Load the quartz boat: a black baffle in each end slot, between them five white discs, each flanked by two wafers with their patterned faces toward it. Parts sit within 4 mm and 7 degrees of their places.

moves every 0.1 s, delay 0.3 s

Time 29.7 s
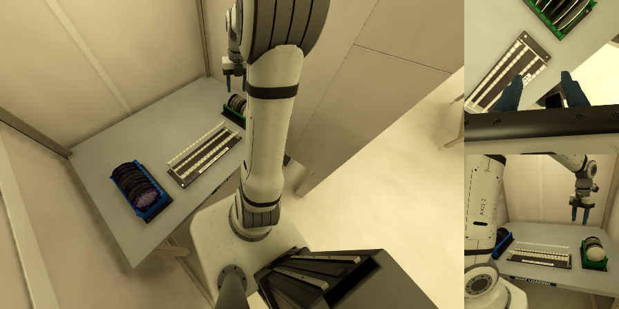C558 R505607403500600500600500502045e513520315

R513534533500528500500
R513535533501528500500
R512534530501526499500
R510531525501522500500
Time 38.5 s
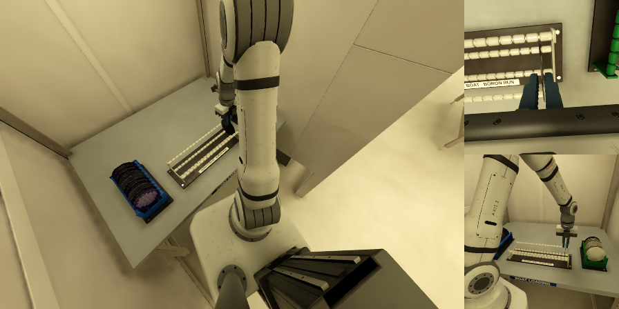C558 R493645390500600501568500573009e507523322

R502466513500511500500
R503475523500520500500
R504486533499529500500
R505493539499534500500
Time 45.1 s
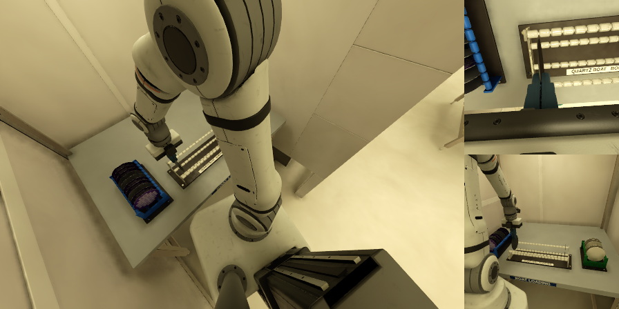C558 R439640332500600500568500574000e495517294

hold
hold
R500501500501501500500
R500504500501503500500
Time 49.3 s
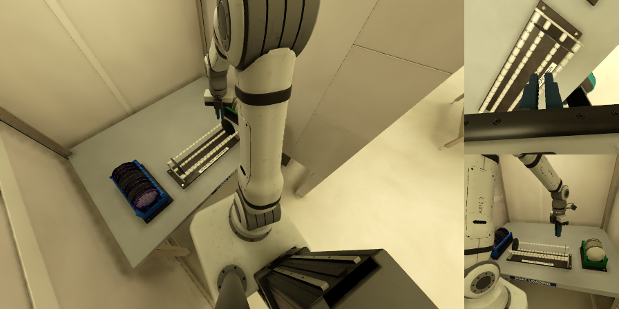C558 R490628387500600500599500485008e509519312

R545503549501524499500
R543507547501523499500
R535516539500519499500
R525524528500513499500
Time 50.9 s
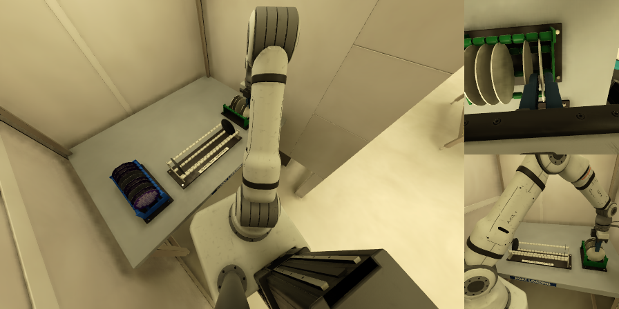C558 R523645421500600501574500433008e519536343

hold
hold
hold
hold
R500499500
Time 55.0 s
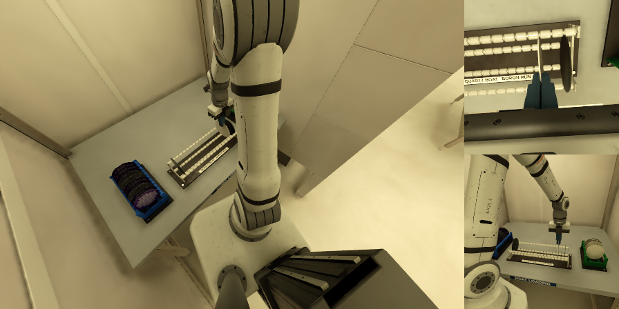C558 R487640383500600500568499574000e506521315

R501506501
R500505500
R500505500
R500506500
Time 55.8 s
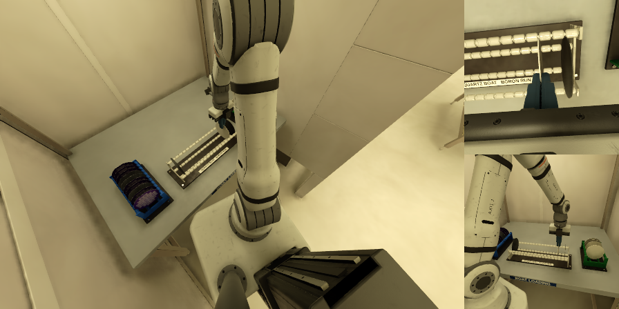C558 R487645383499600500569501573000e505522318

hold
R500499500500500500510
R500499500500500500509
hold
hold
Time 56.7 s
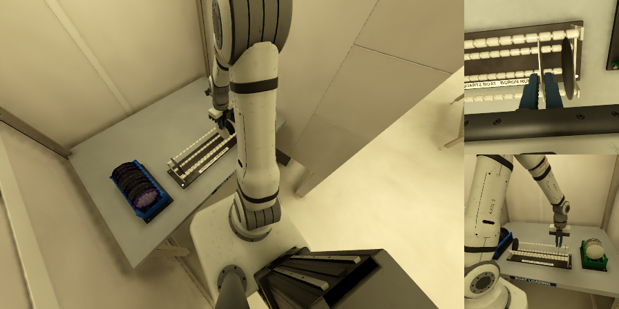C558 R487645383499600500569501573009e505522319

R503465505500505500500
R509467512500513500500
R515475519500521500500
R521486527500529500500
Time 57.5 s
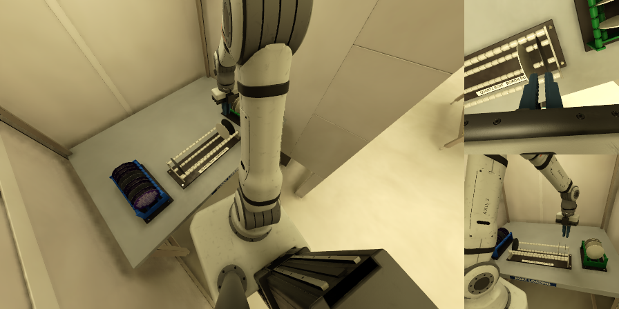C558 R495628394499600500592501540009e510520316

R527500534500536500500
R527500534500536499500
R526501534500536499500
R525505533500536499500
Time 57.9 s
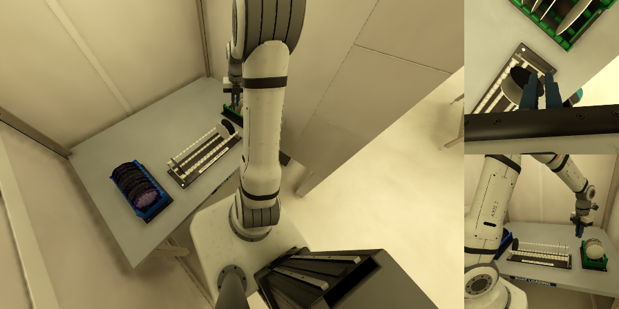C558 R506628408499600500599501490009e513525326

R523510530501532500500
R518519522501524499500
R511525514500516499500
R505529507
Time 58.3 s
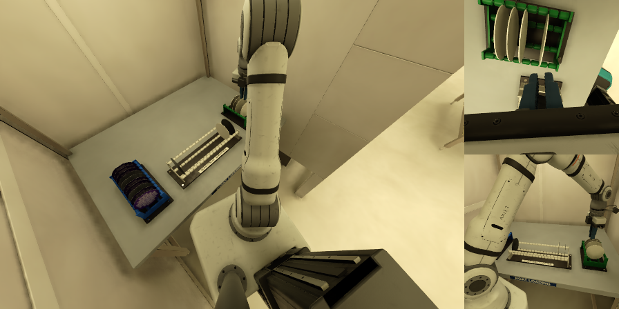C558 R516630421500600500583500444009e516532337

R501527503501502500500
R500522499
R499516499
R500510500
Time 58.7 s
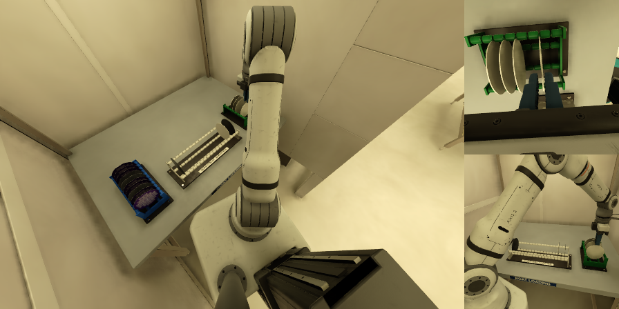C558 R519641425501600500574500433009e517537343

hold
hold
hold
R500500500
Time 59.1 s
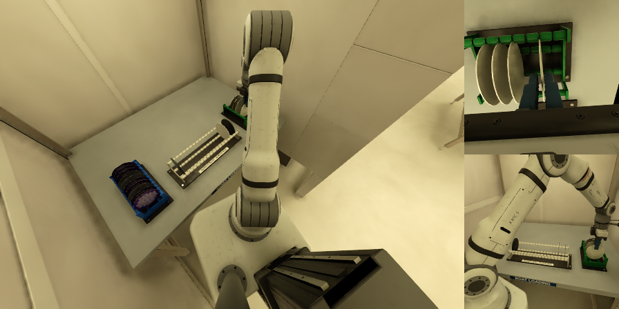C558 R519645425501600501574500433009e517538345

R500500500500500500491
hold
hold
hold
hold
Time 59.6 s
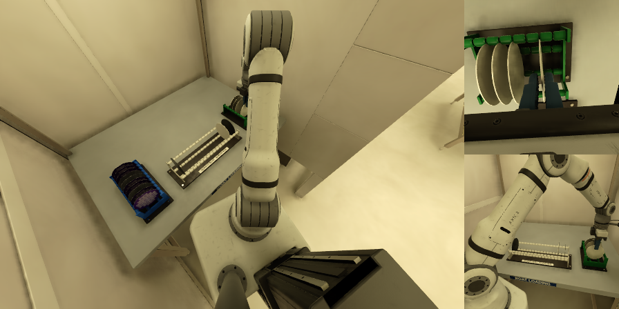C558 R519645425501600501574500433002e517538345

hold
R500498500
R500492500
R500480500
R500462500
R500448500
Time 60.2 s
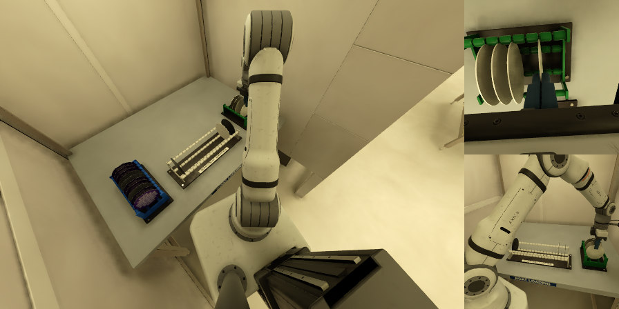C558 R519645425501600501574500433000e517538345

R500443499
R498448497500498500500
R493459491499493500500
R486470483499485500500
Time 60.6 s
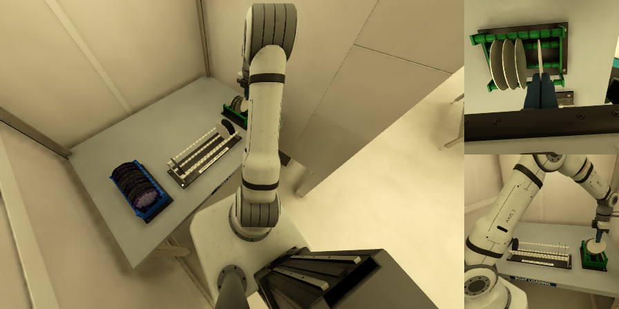C558 R519629425501600501574500433000e517532338

R477482473500476500500
R471490464500470501500
R468496459500466501500
R467499459500465500500
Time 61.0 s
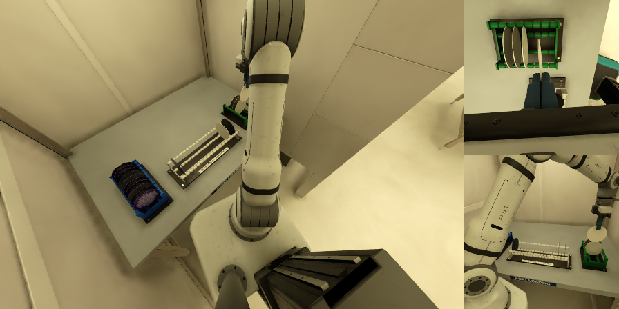C558 R515613420501600501583500444000e515527329

R467500459500465500500
R467500459499465500500
R468499459499465500500
R467500459500465500500
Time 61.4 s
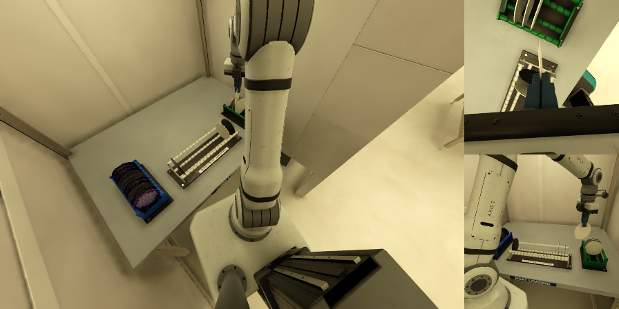C558 R502612404500600501599500488000e511520315

R467500459500465500500
R468503460499466500500
R471512464499469501500
R476523470500475501500
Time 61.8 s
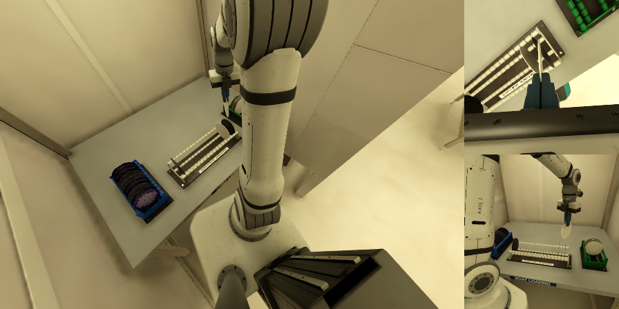C558 R489612387501600501593499537000e510516302

R485535480500484500500
R493542490500492500500
R498545498
R500540500
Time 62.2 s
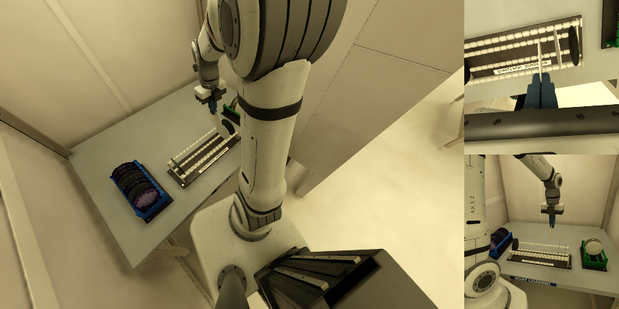C558 R477618374500600501571499571000e508515298

R500531500
R500522500
R500512500
R500505499
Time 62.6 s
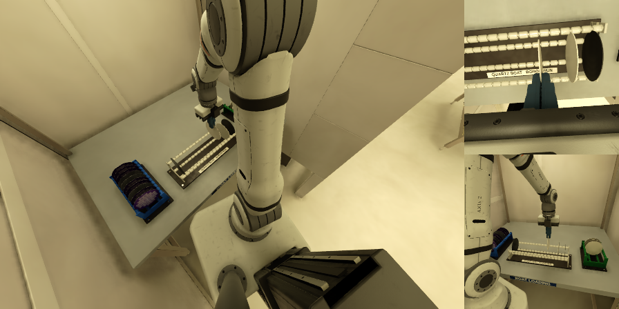C558 R476635372500600501567499574000e504518307

hold
R500500500
hold
hold
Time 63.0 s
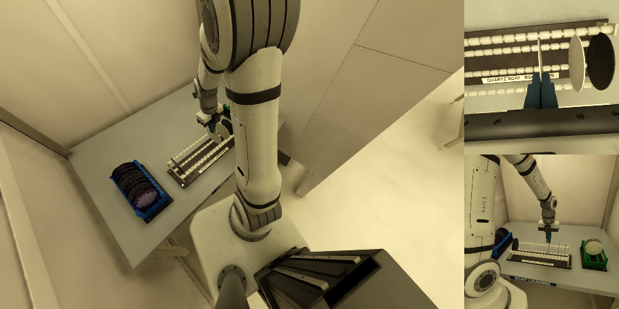C558 R476640372500600501568499574000e503519309

R500501500
R500503500499500500500
R500505500
R500505500
R500505500
R500506500
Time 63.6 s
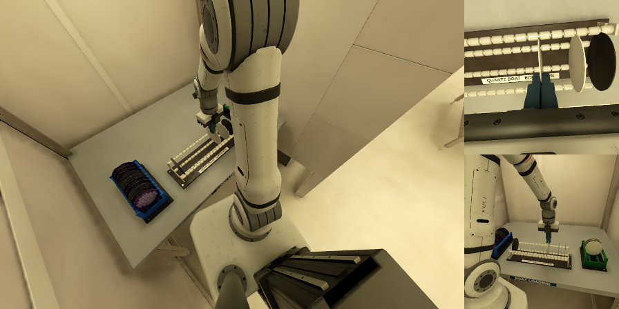C558 R476641372500600500568500574000e503519310

R500506500
R500506500
R500505500
hold
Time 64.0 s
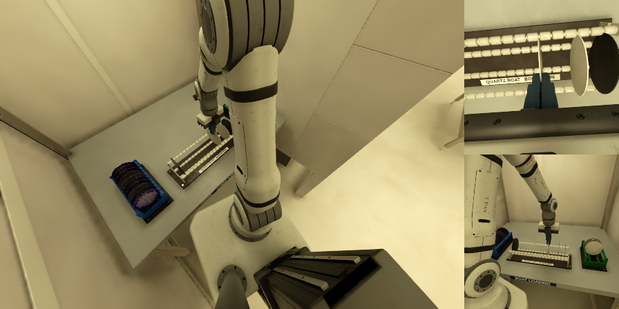C558 R476643372500600500568500574000e502520311

hold
hold
R500500500500500501510
R500500500500500501509
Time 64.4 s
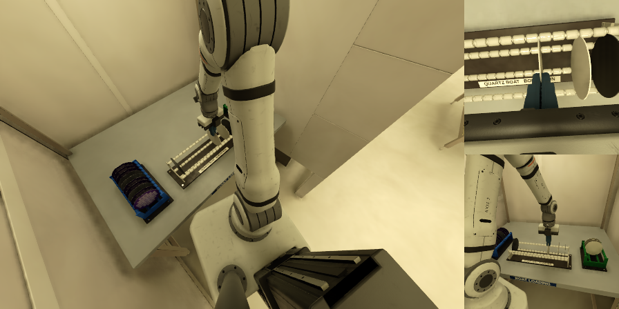C558 R476645372500600500568500574000e502520312

R500500500500500500500
hold
R500498500
R500492500
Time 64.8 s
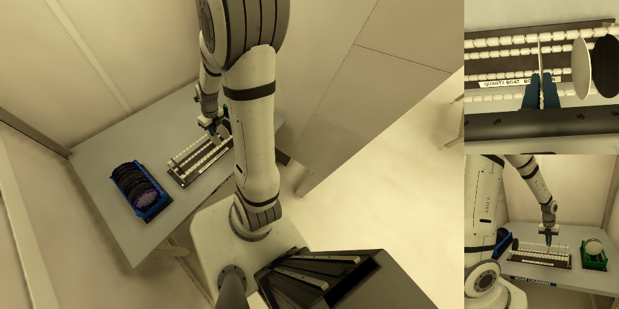C558 R476645372499600500568500574009e502520312

R501484500
R501473501500501500500
R503466505500504500500
R509467515500512500500
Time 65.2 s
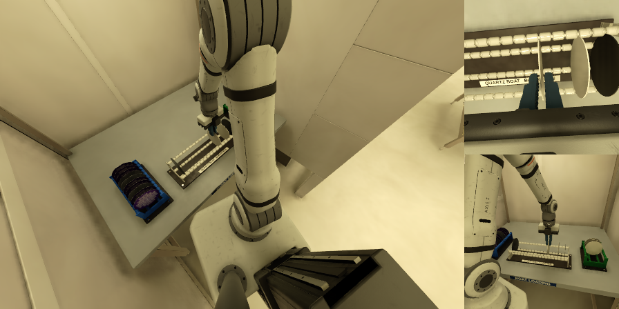C558 R476642372500600500568500574009e503519310

R516475527500520500500
R522485539500528500500
R526493545500534500500
R529498548500537500500
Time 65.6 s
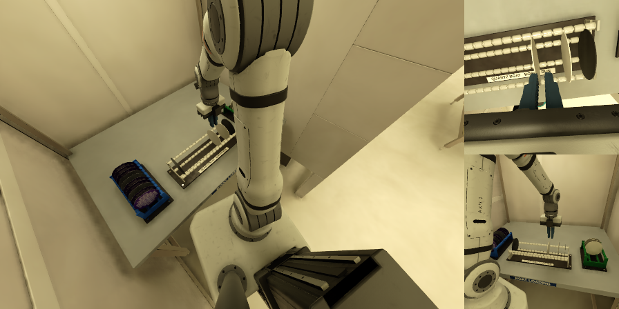C558 R480630378499600501578500562009e506518307

R529500549500537500500
R529500549500536499500
R529500548500536499500
R529500548500537499500
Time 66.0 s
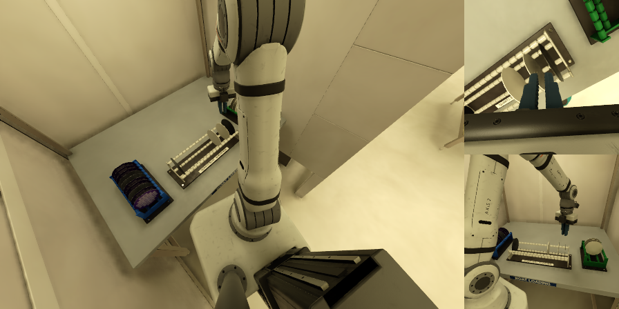C558 R491628397499600500598501517009e508522319

R528501548500537500500
R527505547501536499500
R526510543501533499500
R520518533501525499500
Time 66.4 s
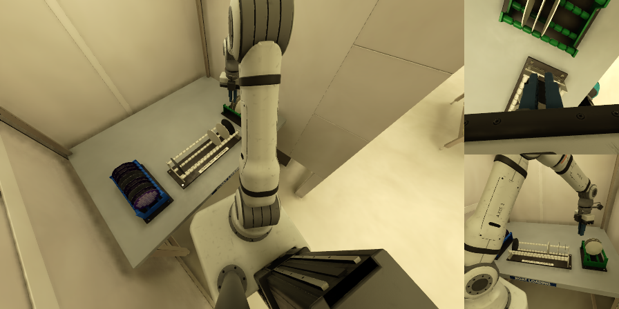C558 R503628417500600500594500466009e511529333

R513525522500516500500
R506528510500508500500
R502527503
R500523499501500500500
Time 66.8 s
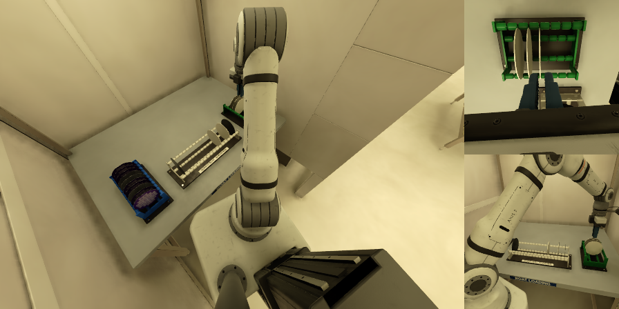C558 R511635431500600500575500434009e514539345

R499517499
R499510500
R500505500
hold
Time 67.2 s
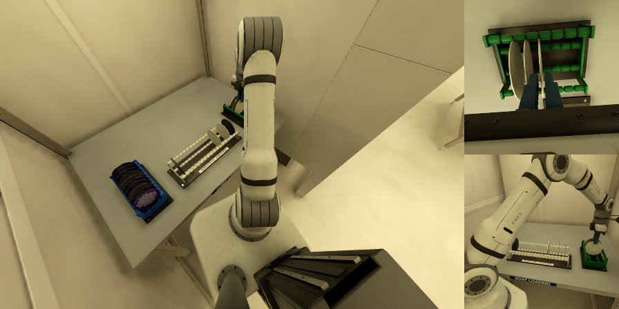C558 R512644432500600501574500433009e514542349

hold
hold
R500499500500500500491
hold
hold
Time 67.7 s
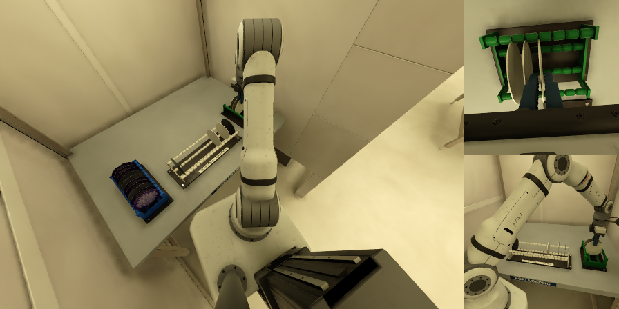C558 R512645432500600501574500433009e514542350

hold
hold
hold
hold
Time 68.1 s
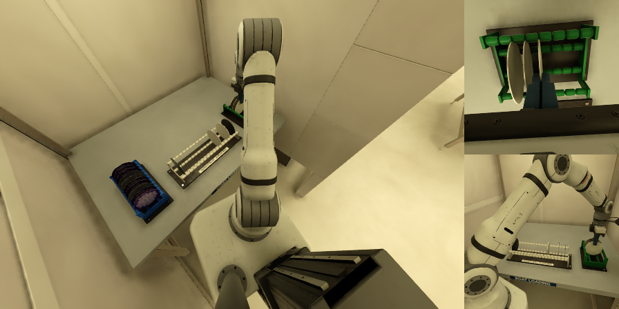C558 R512645432500600501574500433000e514542350

hold
R500498500
R500492500
R500482500
R500464500
R500450500
R500443500
R498447497500498500500
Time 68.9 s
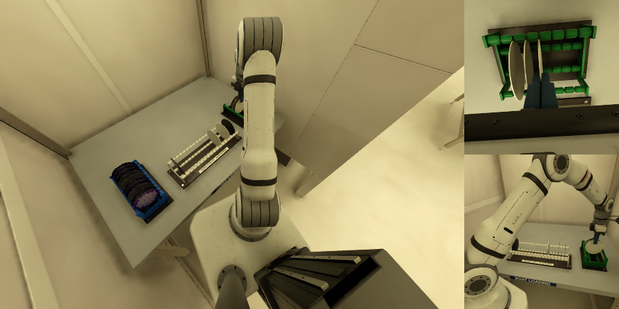C558 R512641432500600501574500433000e514540347

R493457489500493500500
R486468478500486500500
R477481464500478500500
R470490453500470500500
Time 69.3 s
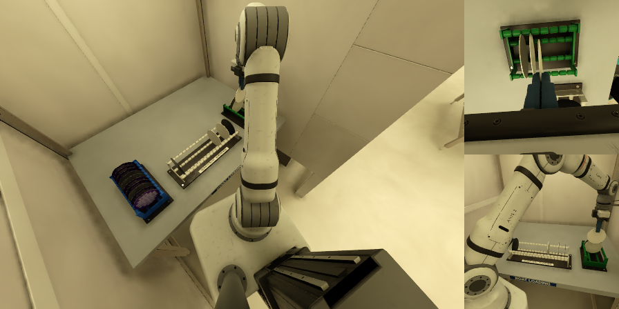C558 R511619431500600501575500434000e514534340

R466496446499466500500
R465498445499465500500
R465500446499465500500
R464500445500465500500
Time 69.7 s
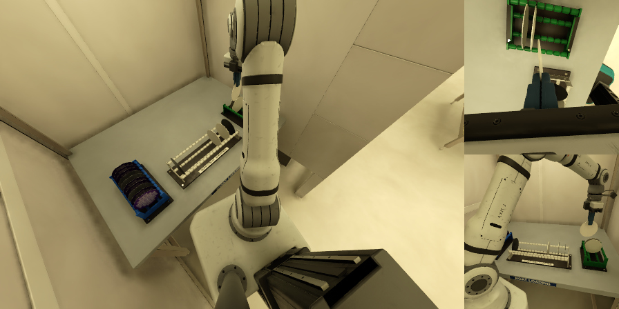C558 R501612416500600501593500463000e510524324

R464499445500465501500
R465499445499465501500
R465500445499465500500
R466503446499466500500
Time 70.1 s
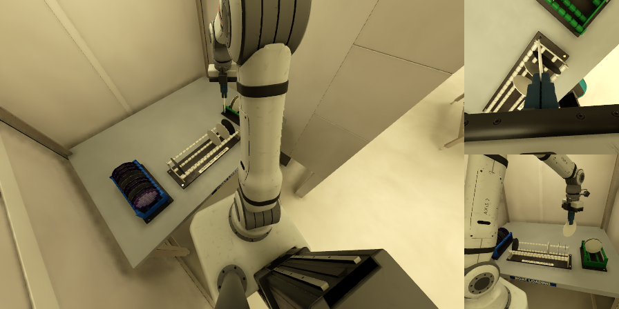C558 R487612393501600501599499512000e508518307

R468511451500469500500
R474522459500474501500
R482535473499483500500
R491543486499491500500
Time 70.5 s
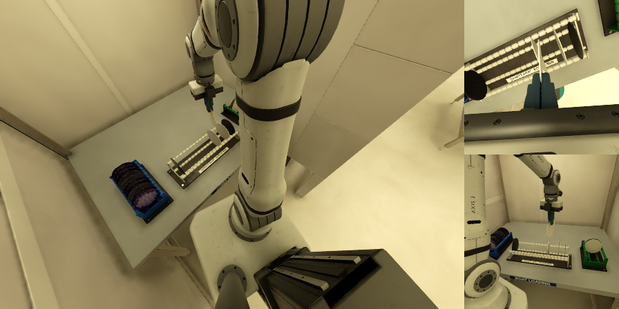C558 R473612371500600501582499557000e509515294

R497545496
R499541499
R500532500
R500523500
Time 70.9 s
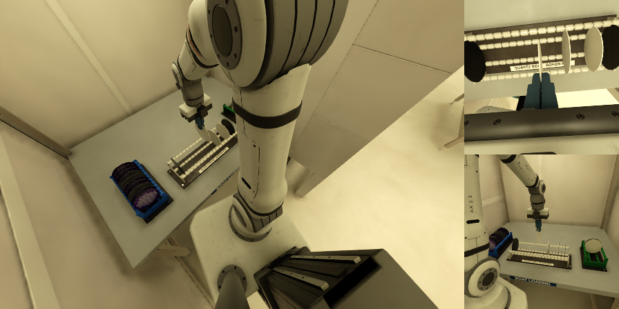C558 R466627361500600501568499574000e505515297

R500513501
R500506500
hold
hold
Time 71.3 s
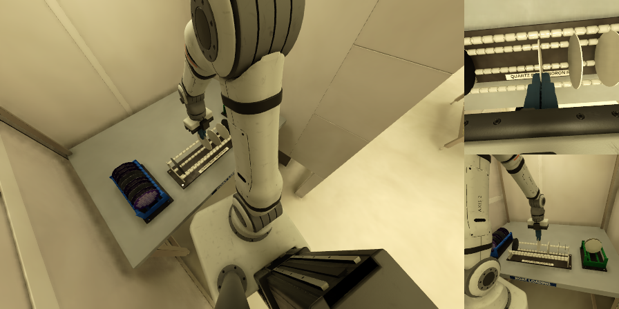C558 R466640361500600500568500574000e501517303

hold
R500501500
R500504500
R500506500499500501500
R500506500
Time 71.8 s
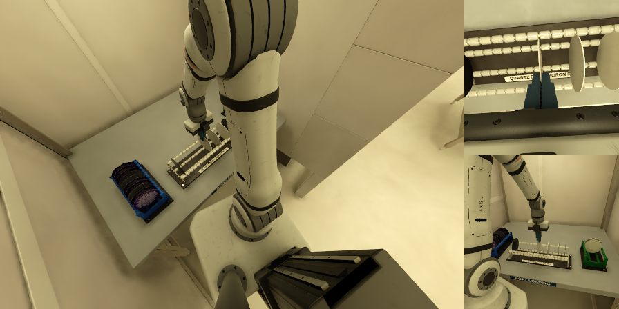C558 R466640361500600501568500574000e501518304

R501506500500500500500
R500505500
R500505500
R500506500
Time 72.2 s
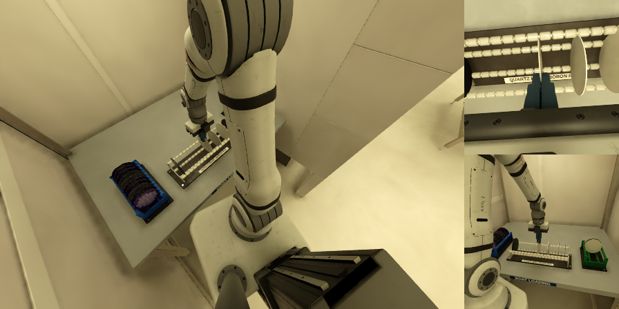C558 R466643361499600500568501574000e500518305

R500505500
hold
hold
R500500500500500500510
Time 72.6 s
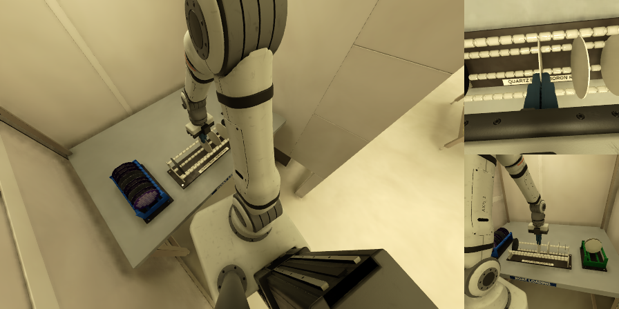C558 R466645361500600500568500574000e499519307

R500500500500500500509
hold
hold
R500498500
R500492500
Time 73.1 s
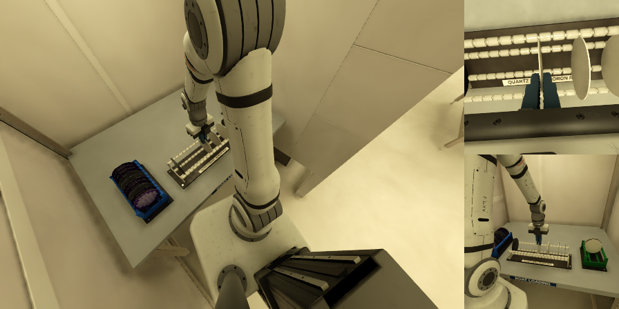C558 R466645361500600500568500574009e499519307

R500484500
R501472501500501500500
R504465506500504500500
R511467519500512500500
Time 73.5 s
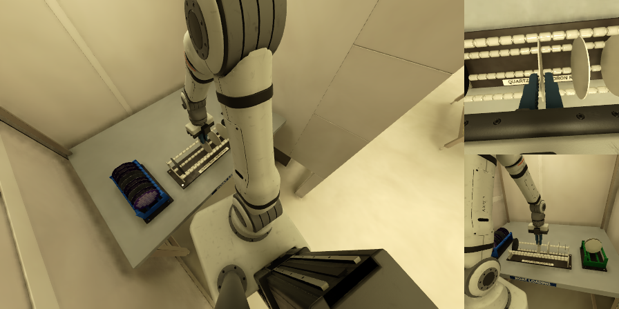C558 R466643361500600500568500574009e500518305

R519475534500520500500
R526485548500528500500
R531492556500534500500
R534498560500537500500
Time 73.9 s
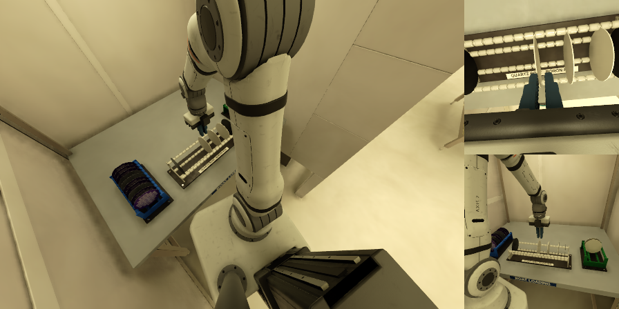C558 R469631367499600500575500566009e505516302

R534500561500537499500
R534501561500537499500
R534501561501537499500
R535501561501537499500
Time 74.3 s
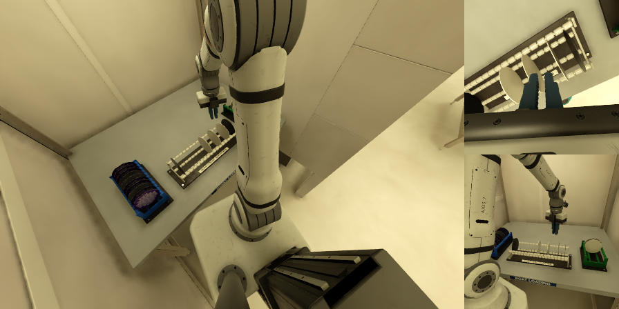C558 R482628389499600500597501524009e506521315

R535501560500536499500
R533505559500536500500
R530510555501533500500
R523519542501525499500
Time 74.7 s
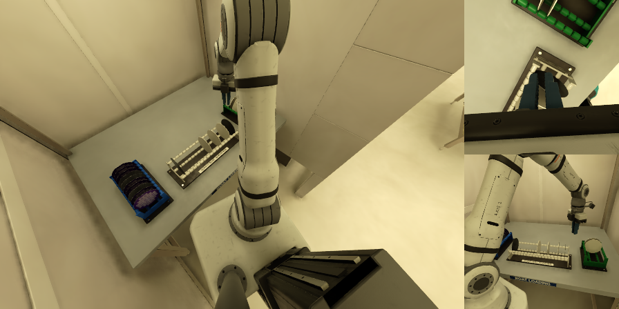C558 R496628413500600500596500472009e509529333

R515525527501517499500
R507529513
R502528504501503500500
R500524500
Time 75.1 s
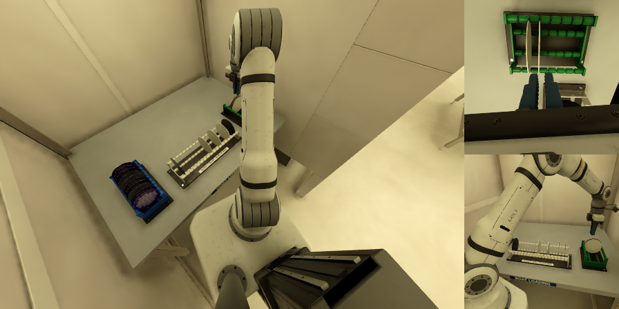C558 R507633433500600500577500436009e512541348

R499517500
R500510500
R500505499
R500501499
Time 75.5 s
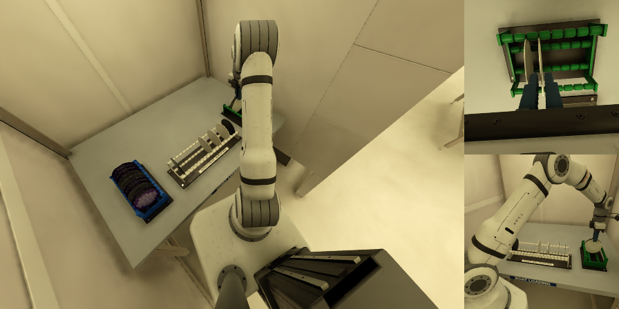C558 R508643435500600501574500432009e512544351

hold
hold
R500499500500500500491
hold
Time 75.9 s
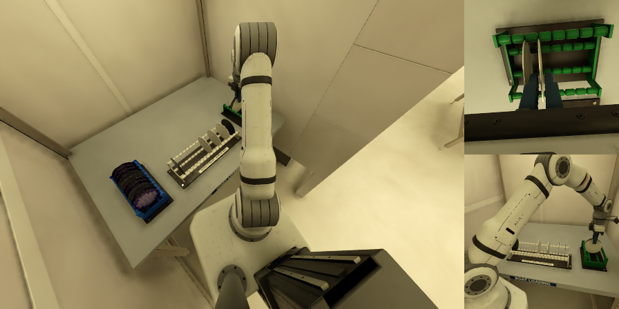C558 R508645435500600501574500432009e512545352

hold
R500500500
hold
hold
R500499500
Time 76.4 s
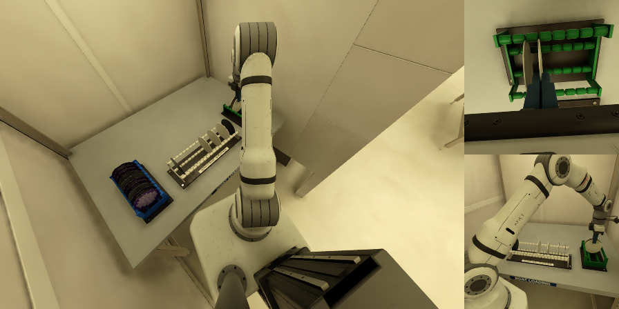C558 R508645435500600501574500432000e512545352

R500493500
R500482500
R500463500
R500449500
R500443500
R499448497500498500500
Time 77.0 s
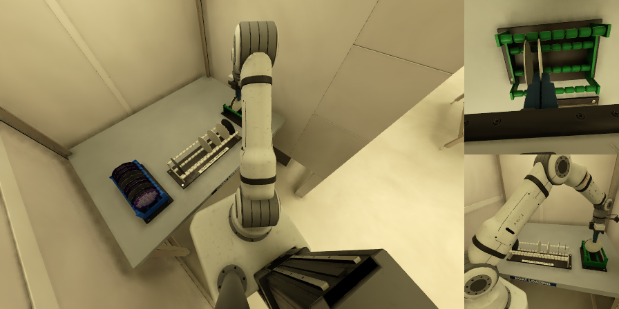C558 R508641435500600501574500432000e512542349

R493458489500494500500
R486468477499488500500
R477480462499481500500
R470489451500474500500
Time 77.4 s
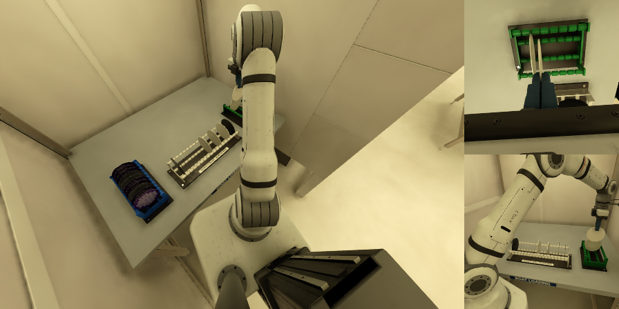C558 R508619434500600501575501434000e512536342

R466496444500471500500
R465498443500470500500
R465500443499470500500
R465500443499470500500
